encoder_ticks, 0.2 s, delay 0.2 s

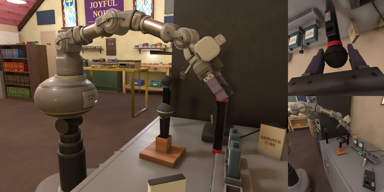R joints 18 71 -4 39 6 31 -3, 810 -271 116, 59 -21 -78, 33 95 0, 57. Torso joints 161. Camera 736 -914 233, -28 94 -20, 96 29 1
2251,2861,2001,2493,2116,2396,2016,57,161

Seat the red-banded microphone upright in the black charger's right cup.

2250,2860,2000,2492,2116,2397,2017,41,161
